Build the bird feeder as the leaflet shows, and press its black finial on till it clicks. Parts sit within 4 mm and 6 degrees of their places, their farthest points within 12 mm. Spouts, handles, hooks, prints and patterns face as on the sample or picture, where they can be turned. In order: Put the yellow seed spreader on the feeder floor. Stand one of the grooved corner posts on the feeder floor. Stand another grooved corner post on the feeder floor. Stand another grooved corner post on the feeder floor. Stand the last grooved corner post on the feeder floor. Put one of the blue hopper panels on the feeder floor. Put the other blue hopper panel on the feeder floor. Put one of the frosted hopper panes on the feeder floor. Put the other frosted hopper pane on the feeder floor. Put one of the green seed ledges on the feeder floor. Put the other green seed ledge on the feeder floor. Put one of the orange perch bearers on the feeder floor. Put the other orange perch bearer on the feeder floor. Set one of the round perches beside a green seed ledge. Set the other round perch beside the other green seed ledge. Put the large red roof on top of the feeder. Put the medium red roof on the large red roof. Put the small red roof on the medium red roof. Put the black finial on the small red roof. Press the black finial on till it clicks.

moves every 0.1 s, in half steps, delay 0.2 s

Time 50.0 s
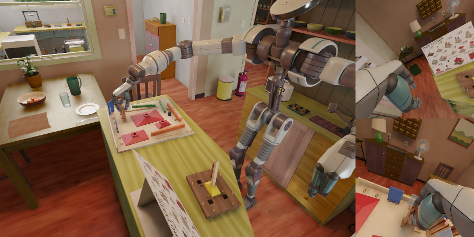C535 R413674534502599484405497470007t521537653i524576655m508555592e517604631 L602616338500600500577500563015t521467653i523417655m508446593e731581389

Rt502521493i503479492m500499496
R500498500t503525492i504477491
R500484500t503525492i504476491m500500496
R500466500m500500496e498480506
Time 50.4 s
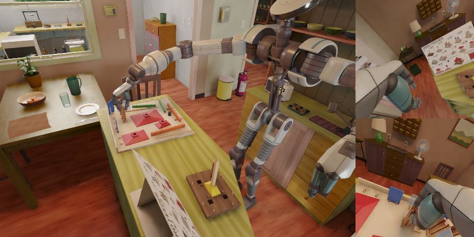C535 R413674534502599484405497470004t521539653i524573655m508554589e517604631 L602616338500600500577500563015t521467653i523417655m508446593e731581389

R502444497m500500496e497472508
R511436488500496500500i504476490m500500496e498474506
R533450459500488500500e497482498
R554472431500480500500m500500496e494492488
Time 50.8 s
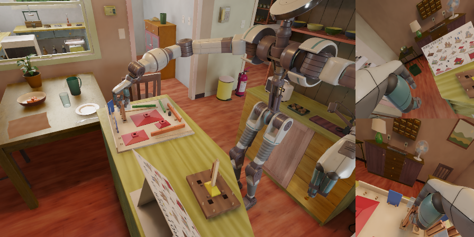C535 R414665534502599484405497470004t521539653i524573655m508554585e517599632 L602616338500600500577500563015t521467653i523417655m508446593e731581389

R568492416501478498500e493500482
R569494414500476500500m500501497e491502478
R568496416500476500500e492502474
R569500417500476497500e491506468
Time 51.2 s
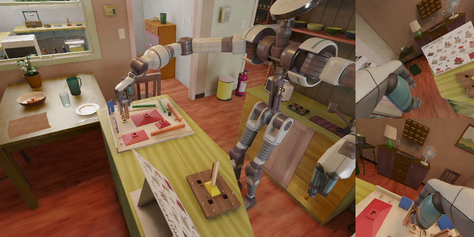C535 R426660519504599485410497457004t521539653i524573655m509554581e516599629 L602616338500600500577500563015t521467653i523417655m508446593e731581389

R570500415498474499500e491506466
R568500416498474499500e490506463
R569498414498476499500e488506459
R568500416500476500500e489506457
